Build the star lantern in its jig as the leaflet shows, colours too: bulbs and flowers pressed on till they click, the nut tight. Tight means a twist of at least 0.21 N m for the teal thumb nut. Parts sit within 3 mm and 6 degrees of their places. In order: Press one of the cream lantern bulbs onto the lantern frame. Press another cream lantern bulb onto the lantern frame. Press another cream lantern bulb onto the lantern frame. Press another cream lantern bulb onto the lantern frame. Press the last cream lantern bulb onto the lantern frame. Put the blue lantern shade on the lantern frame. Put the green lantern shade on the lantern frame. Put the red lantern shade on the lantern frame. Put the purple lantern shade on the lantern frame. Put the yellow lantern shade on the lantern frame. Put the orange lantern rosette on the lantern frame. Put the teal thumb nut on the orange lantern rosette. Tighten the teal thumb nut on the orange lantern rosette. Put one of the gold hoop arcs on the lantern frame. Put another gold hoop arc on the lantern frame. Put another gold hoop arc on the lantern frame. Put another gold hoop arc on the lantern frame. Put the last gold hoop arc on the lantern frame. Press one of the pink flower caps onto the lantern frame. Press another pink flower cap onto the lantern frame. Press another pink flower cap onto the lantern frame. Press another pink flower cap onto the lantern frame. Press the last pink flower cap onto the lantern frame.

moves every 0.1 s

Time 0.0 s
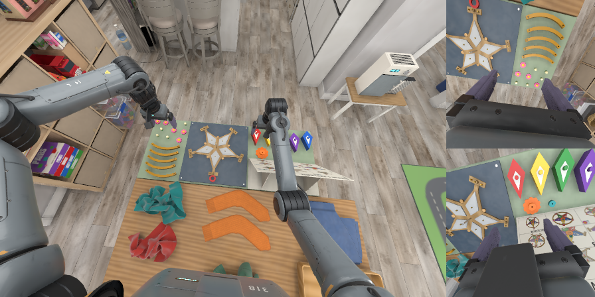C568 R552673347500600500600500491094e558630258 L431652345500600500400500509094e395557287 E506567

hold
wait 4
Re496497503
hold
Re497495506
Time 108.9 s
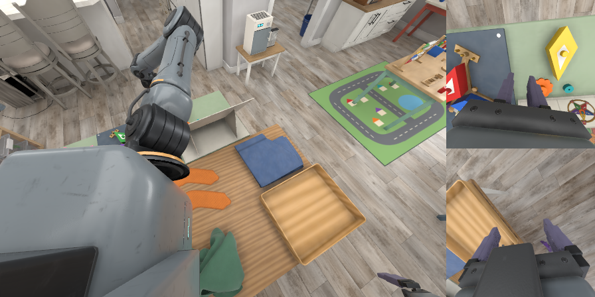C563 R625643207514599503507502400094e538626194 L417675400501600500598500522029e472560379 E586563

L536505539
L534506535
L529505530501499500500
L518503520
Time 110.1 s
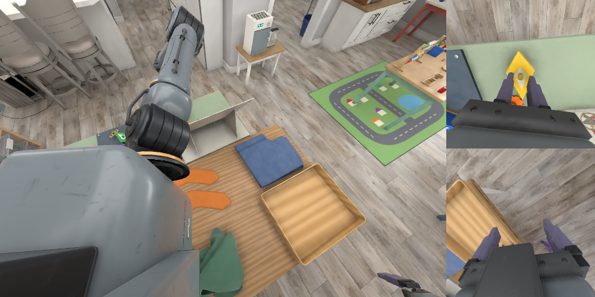C563 R625643207514599503507502400094e538626194 L435682421500600500597499523029e473561379 E586563

L500513500
L500509500500500501500
hold
L500501500
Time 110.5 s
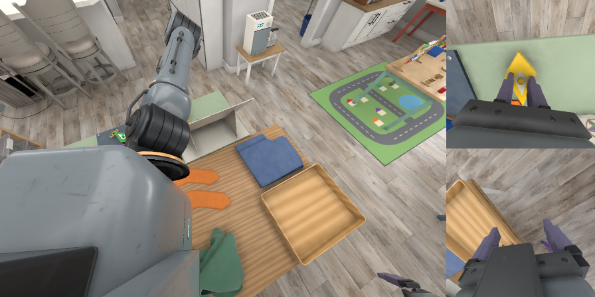C563 R625643207514599503507502400094e538626194 L435686420500600500597500523029e471563379 E586563

hold
hold
L500500500500500500470
hold
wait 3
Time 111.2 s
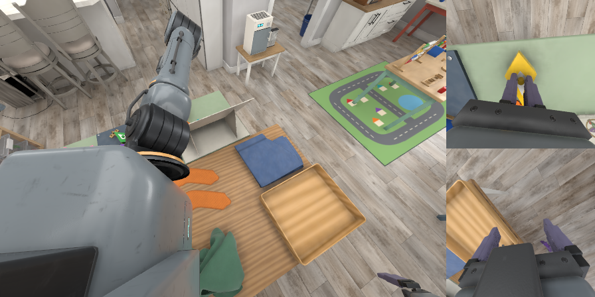C563 R625643207514599503507502400094e538626194 L435687421500600500597500523013e471563379 E586563

hold
hold
hold
L500498500
L500494500
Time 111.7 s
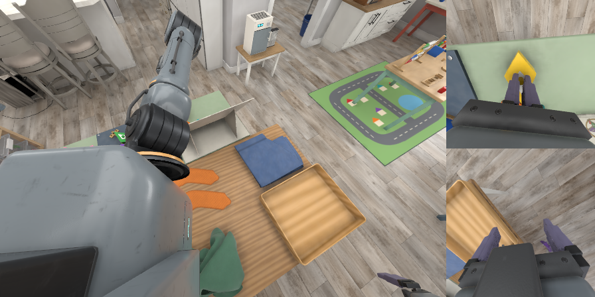C563 R625643207514599503507502400094e538626194 L435686420500600500597500523011e471563379 E586563

L497485495
L491476487
L485470478
L479468469
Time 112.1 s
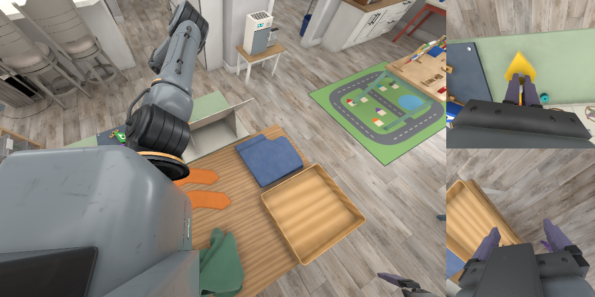C563 R625643207514599503507502400094e538626194 L432677415499600501597500523011e476558379 E586563

L475468463
L474468461
L474474461
L474484461
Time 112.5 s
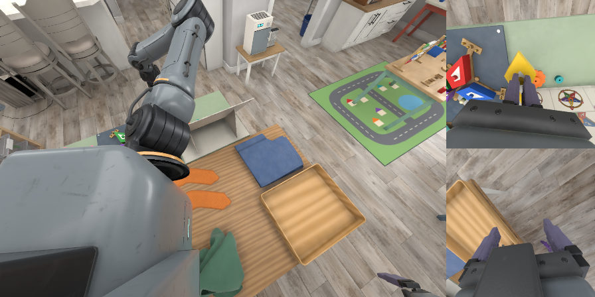C563 R625643207514599503507502400094e538626194 L419663396499600501597500523011e480554377 E586563

L474493461
L474498461
L473500461
L474500461
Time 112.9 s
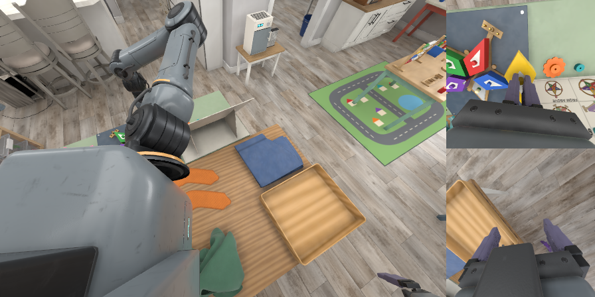C563 R625643207514599503507502400094e538626194 L410662381500600500597500523011e475558379 E586563

L474501461
L474502461
L474505461
L474509461
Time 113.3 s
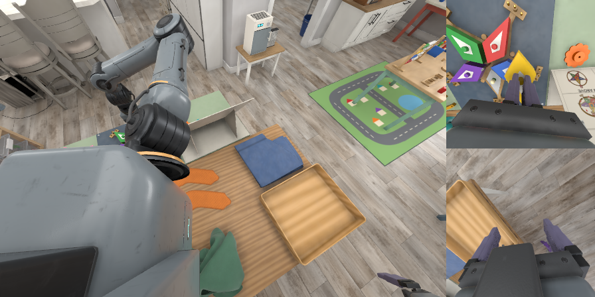C563 R625643207514599503507502400094e538626194 L397663361500600500597500523011e464564379 E586563

L475512461
L475513461
L475514463
L477514466
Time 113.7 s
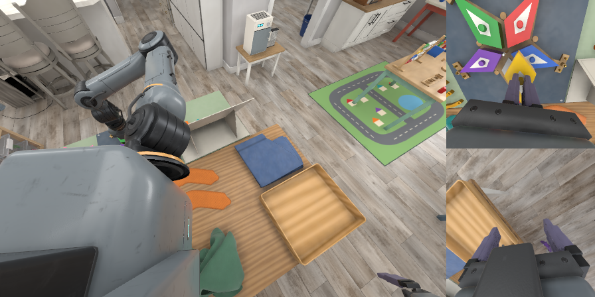C563 R625643207514599503507502400094e538626194 L387669345500600500597500523011e449574377 E586563

L483514474
L490514484
L495514493
L499513498
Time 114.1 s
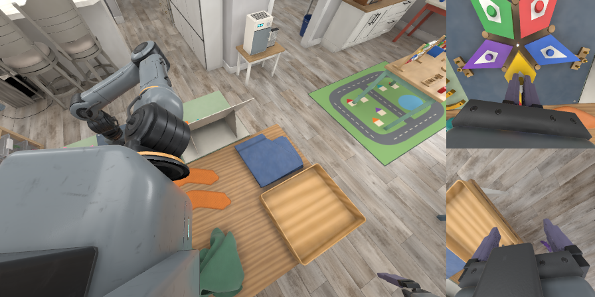C563 R625643207514599503507502400094e538626194 L383675338500600500597500523011e441580374 E586563

L500510500
L500506501
L500503500
hold
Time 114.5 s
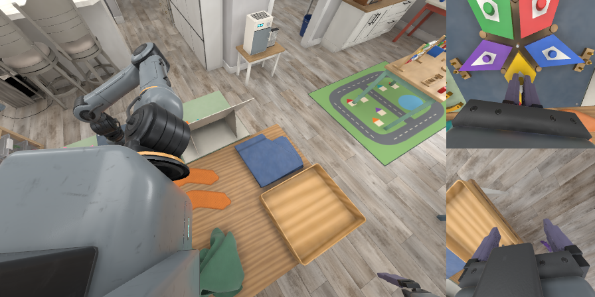C563 R625643207514599503507502400094e538626194 L383678338500600500597500523011e440581374 E586563

hold
hold
L500501500
L500503500
L500505500
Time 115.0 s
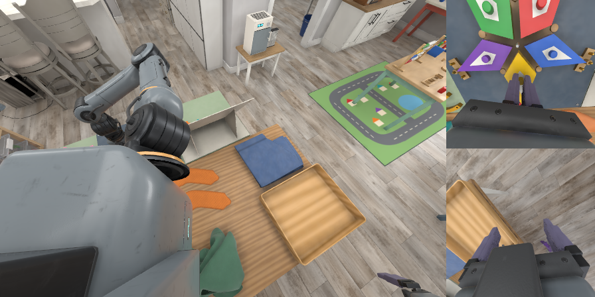C563 R625643207514599503507502400094e538626194 L383679338500600500597500523011e440581374 E586563

L500506500
L500506500
L500505500
L500505501
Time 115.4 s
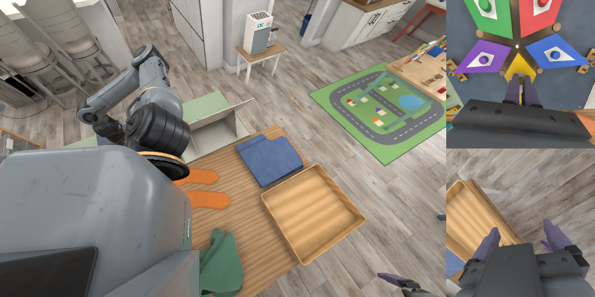C563 R625643207514599503507502400094e538626194 L383681338500600500597500523011e439582373 E586563

L501505501
L501503500
hold
hold
L500501500500500500537
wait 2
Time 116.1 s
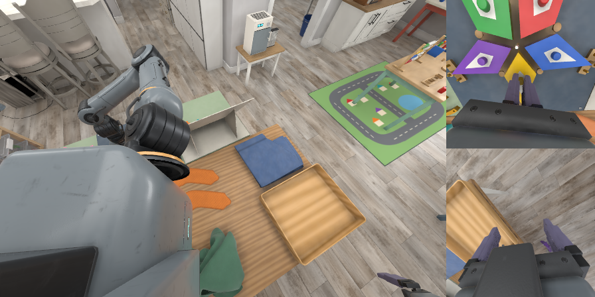C563 R625643207514599503507502400094e538626194 L383682338500600500597500523011e439582373 E586563

L500500500
L500498500
L500495500
L501490500
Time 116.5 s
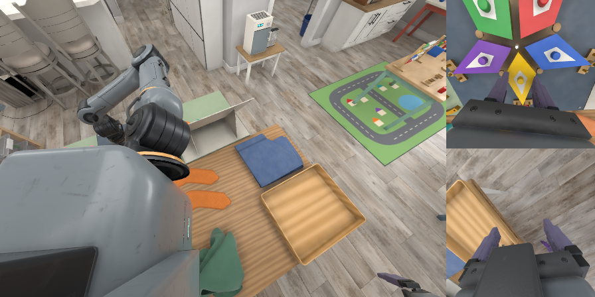C563 R625643207514599503507502400094e538626194 L383681338500600500597500523048e440582373 E586563

L503487502
L509489508500499499500
L518494515500498500500
L529498524500496500500
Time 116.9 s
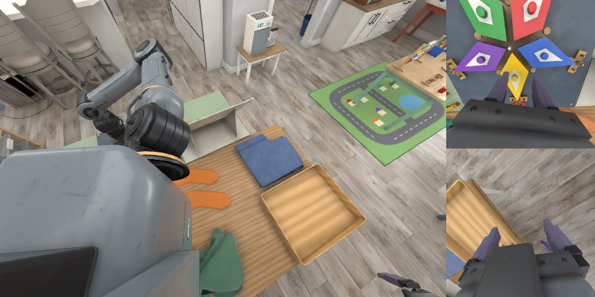C563 R625643207514599503507502400094e538626194 L387677342500600500597500525048e445578376 E586563

L537500531500495500500
L541501534500495500500
L542502534499495500500
L542505534499495500500
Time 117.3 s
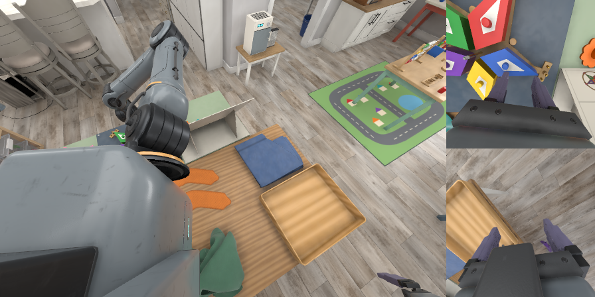C563 R625643207514599503507502400094e538626194 L404677356500600500595500532048e461567379 E586563

L541507534500495500500
L541508535500495500500
L541508535500495500500
L541509534500495500500
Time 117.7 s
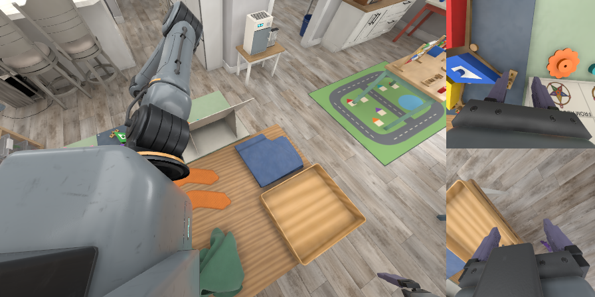C563 R625643207514599503507502400094e538626194 L419680370500600500592500538048e473557379 E586563

L541509534500495500500
L538508531500495500500
L533507528500496500500
L523505519500497500500
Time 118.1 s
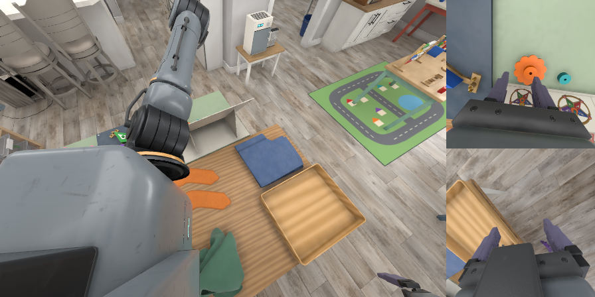C563 R625643207514599503507502400094e538626194 L438684386500600500589500546048e478552377 E586563

L512503510
hold
L501500501
L500500500
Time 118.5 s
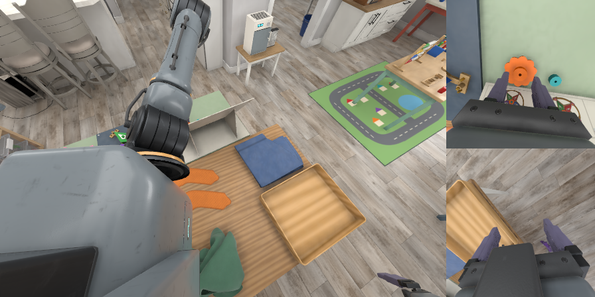C563 R625643207514599503507502400094e538626194 L441685389500600500588500547048e479551377 E586563

hold
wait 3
L499500500
hold
hold
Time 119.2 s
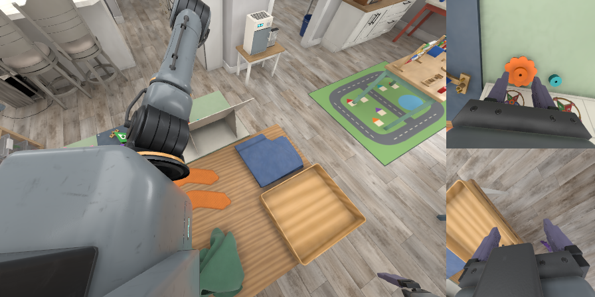C563 R625643207514599503507502400094e538626194 L441685389500600500588500547048e479551377 E586563

hold
L500506499
L500512499
L499515499
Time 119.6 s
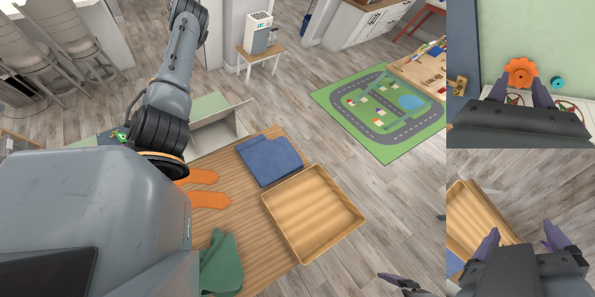C563 R625643207514599503507502400094e538626194 L441689388500600500588500547048e477553378 E586563

L500515500
L500513500
L500509500
L500504500
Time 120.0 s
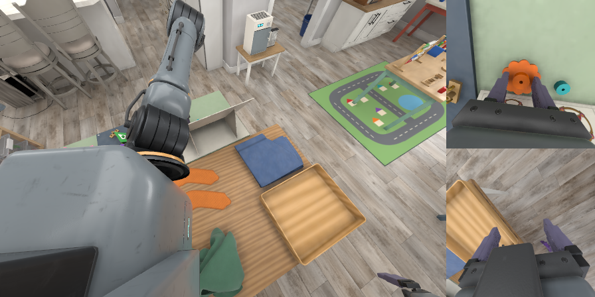C563 R625643207514599503507502400094e538626194 L441693388500600500588500547048e474557379 E586563

L500501500
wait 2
L500500500500499500460
L500500500500499500460
L500500500500500500460
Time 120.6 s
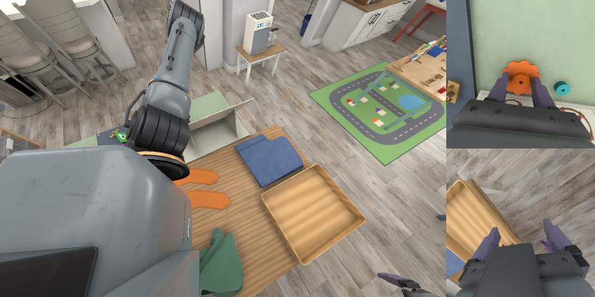C563 R625643207514599503507502400094e538626194 L441694388500600500588500548048e474557379 E586563

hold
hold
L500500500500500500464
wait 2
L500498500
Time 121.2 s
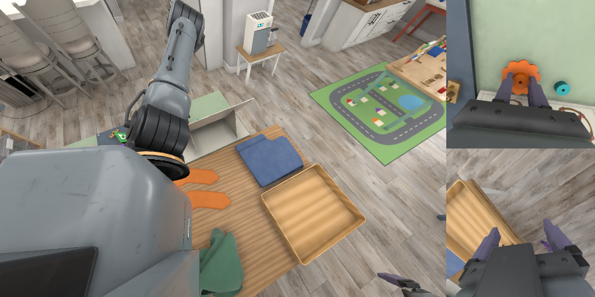C563 R625643207514599503507502400094e538626194 L441694388500600500588500547033e474557379 E586563

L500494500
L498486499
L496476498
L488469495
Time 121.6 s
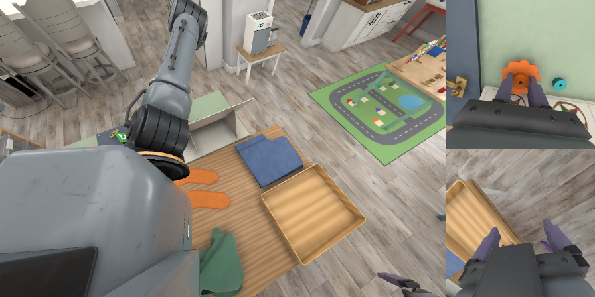C563 R625643207514599503507502400094e538626194 L440687388500600500588500547033e477553378 E586563

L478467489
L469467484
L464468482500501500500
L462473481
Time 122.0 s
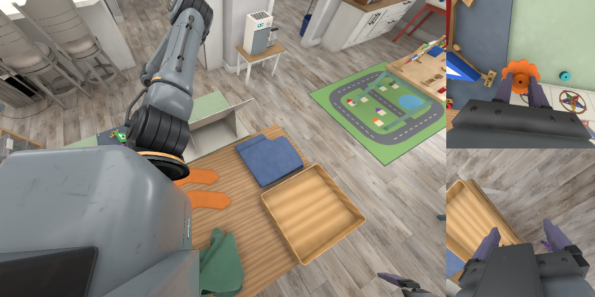C563 R625643207514599503507502400094e538626194 L428673381500600500588500547033e480550377 E586563

L462481480
L462490480
L462496481
L462500481
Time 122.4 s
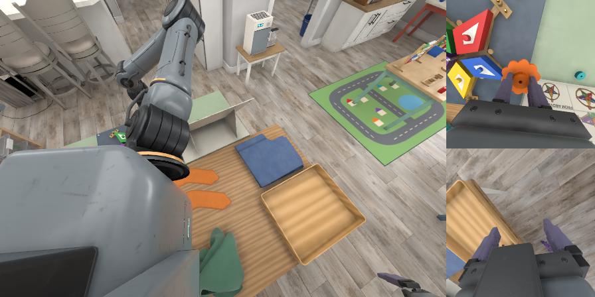C563 R625643207514599503507502400094e538626194 L413667374500600500588500547033e472556379 E586563

L462502481500501500500
L462504481
L462504481
L462504480
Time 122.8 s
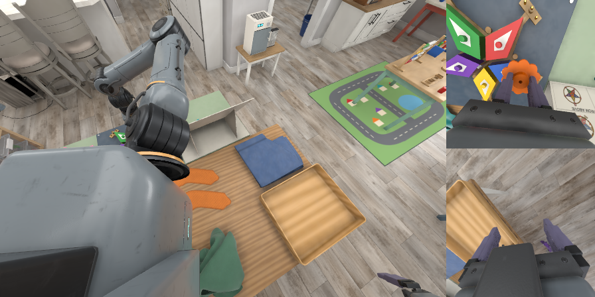C563 R625643207514599503507502400094e538626194 L395669364500600500589500546033e459567379 E586563

L462505480
L464505482
L467504483
L474503487501501500500
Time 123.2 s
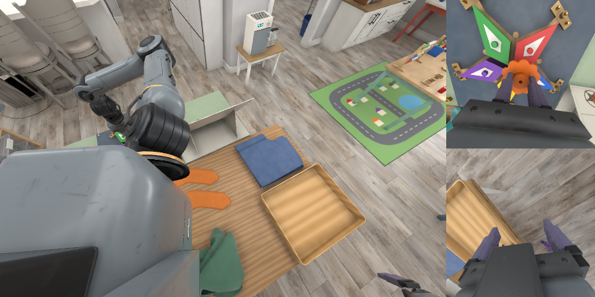C563 R625643207514599503507502400094e538626194 L379671355500600500589500546033e445578376 E586563

L484502492
L493501496
L498500499
hold
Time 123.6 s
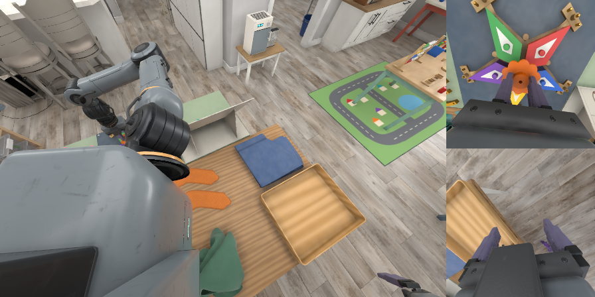C563 R625643207514599503507502400094e538626194 L375671353500600501589500545033e440580374 E586563

hold
hold
L501502500
L501505500499499500500
L500506500
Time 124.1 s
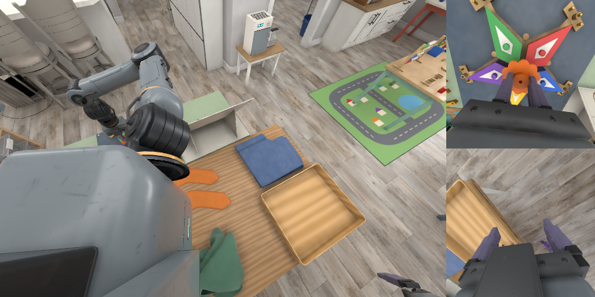C563 R625643207514599503507502400094e538626194 L375673353500600500589500546033e440580374 E586563

L500506500
L500505500
L500505500
L500506500
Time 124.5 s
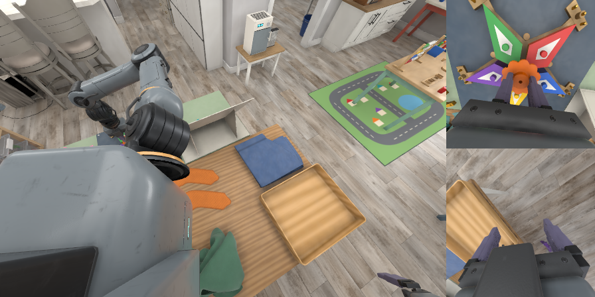C563 R625643207514599503507502400094e538626194 L375675353500600500589500546033e440581374 E586563

L500506500
L500504501
L500502501
L500501499
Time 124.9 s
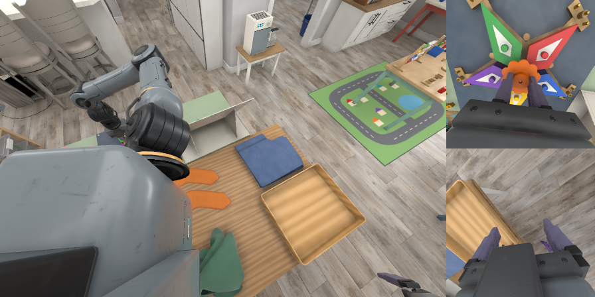C563 R625643207514599503507502400094e538626194 L375677353500600500589500546033e440582373 E586563

L501500498
L500500499
hold
L500500500
L501501501
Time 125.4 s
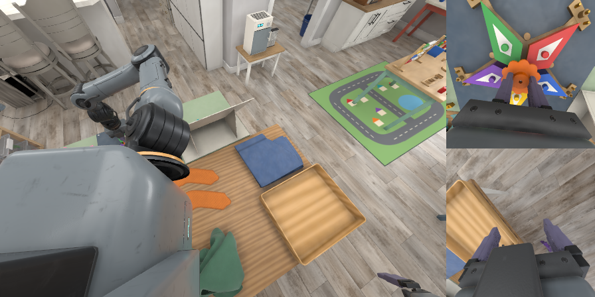C563 R625643207514599503507502400094e538626194 L375677353500600500589500546033e440582373 E586563

L501502501
L500504500
L500505500
L500505500
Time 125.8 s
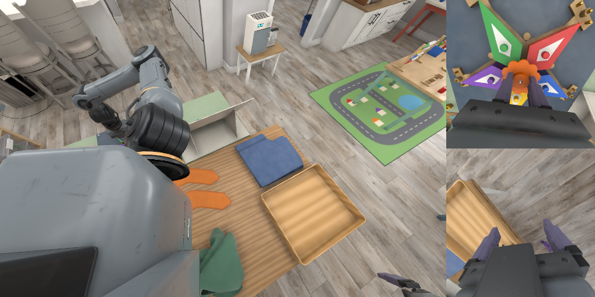C563 R625643207514599503507502400094e538626194 L375678353500600500589500546033e440582373 E586563

L500505500
L500505500
L500505500
L500504500
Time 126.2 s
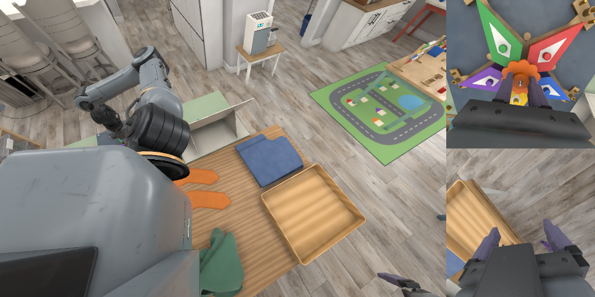C563 R625643207514599503507502400094e538626194 L375680353500600500589500546033e439583373 E586563

L500503500
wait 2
L500502500501500500511
L500501500
hold
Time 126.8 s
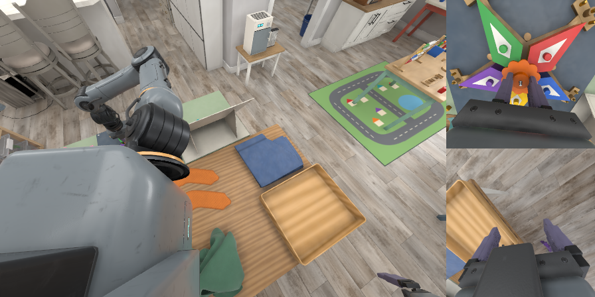C563 R625643207514599503507502400094e538626194 L375680353500600500589500546033e439583373 E586563

L500500499
L500498499
L500494500
L501487501
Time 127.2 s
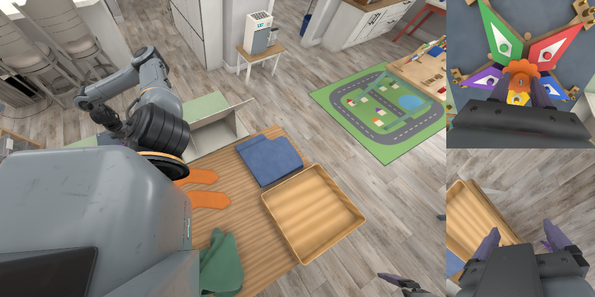C563 R625643207514599503507502400094e538626194 L375680353500600500589500546044e439583373 E586563

L503482502
L510484505
L521490510
L533495517
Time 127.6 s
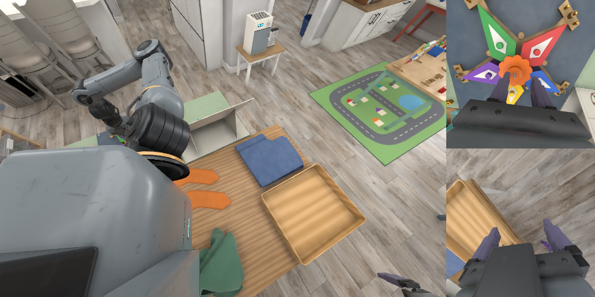C563 R625643207514599503507502400094e538626194 L379673355500600500589500546044e445578376 E586563

L542499521
L546500523
L548500524
L547500523
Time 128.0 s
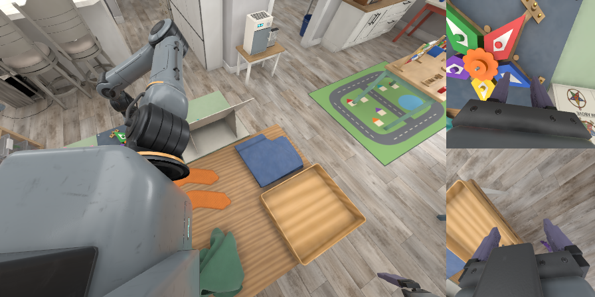C563 R625643207514599503507502400094e538626194 L399672365500600501589500546044e461566379 E586563

L546502523
L547505523
L547508524499499500500
L547510524e518478495
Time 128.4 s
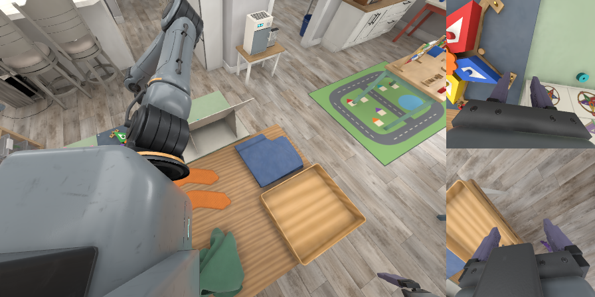C563 R625643207514599503507502400094e538626194 L417674375500600500589500546044e474554378 E586563

L547512524e514481495
L547513523
L546513523
L547512523
